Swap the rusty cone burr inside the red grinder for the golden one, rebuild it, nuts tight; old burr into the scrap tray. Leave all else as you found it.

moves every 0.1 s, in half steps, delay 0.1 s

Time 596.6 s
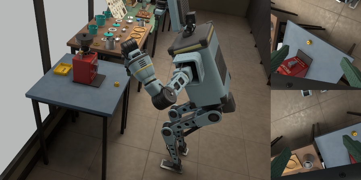C536 R555675671501600500465500406110e581656734 L510695568509584554493555417110e549695498

Re502496499 L505504571492518501500e444486538
Re501498497 L507508564490516502500e452480537
L507504557488516502500e456476538
Re497504499 L507504553486514503500e460468536
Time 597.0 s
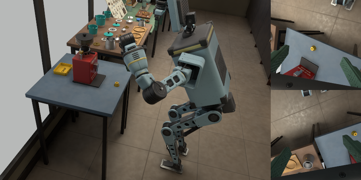C536 R555674671501600500465500406110e581656734 L512696582515587546482549415110e538691507

L508506550484512504500e467464536
L511504545483510506500e471460537
L510502539482510509500e475456537
L508504533482508509500e480460533
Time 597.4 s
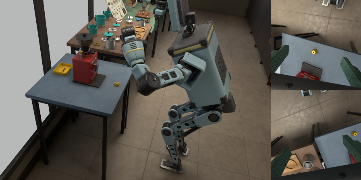C536 R555674671501600500465500406110e581656734 L513697593516593534472537411110e531683515

L507504529483506506500e484460532
L507502525484504508500e490458530
L506502521484504508500e493458528
L504502516484502508500e497460525
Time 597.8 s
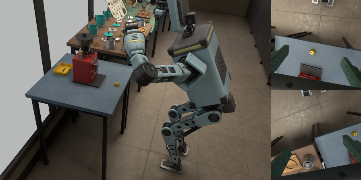C536 R555674671501600500465500406110e581656734 L515698599511597520466523409110e529673521

L504500511484502508500e500462522
L503500507486502508500e501464521
L500500506488500509500e503470518
L500500504490500508500e504472516
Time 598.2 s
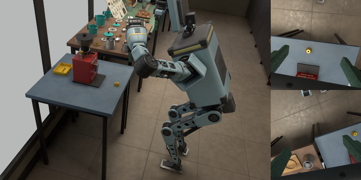C536 R555674671501600500465500406110e581656734 L516698602506599509464511407110e529666526

L501500502489500506500
L501500502491500505500e504478511
L501500502493498505500
L500498500495498504500
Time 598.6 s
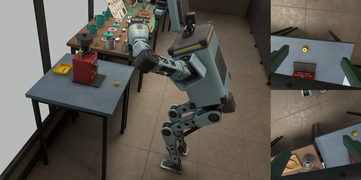C536 R555674671501600500465500406110e581656734 L516698602501600502464502407110e530661528

L500500500496500501500
hold
hold
hold
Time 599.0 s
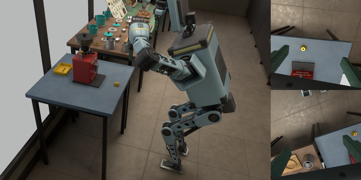C536 R555674671501600500465500406110e581656734 L516698602500600500465500406110e529661529

R501502519
R499506543e523508532
R499510571e542508550 Le506494498
R502512591e559508561
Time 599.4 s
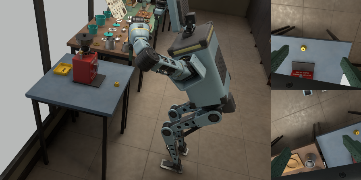C536 R555676680501600500465500406110e586658740 L516698602500600500465500406110e530660529

R502514602e566512563
R501514604e569512558
R500514603503500501500e568510549
R502512596e562510541
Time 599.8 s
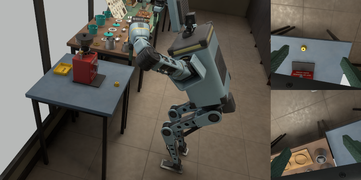C536 R555679702500600500465500406110e600660753 L516698603500600500465500406110e530660529

R501510577e547508527
R500506551e532504516
R499502526
hold
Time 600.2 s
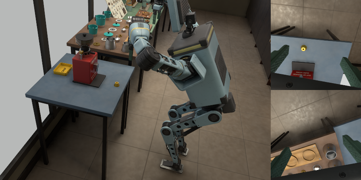C536 R555680714500600500465500406110e608662757 L516698603500600500465500406110e530660529

hold
hold
B502501500
B509504502
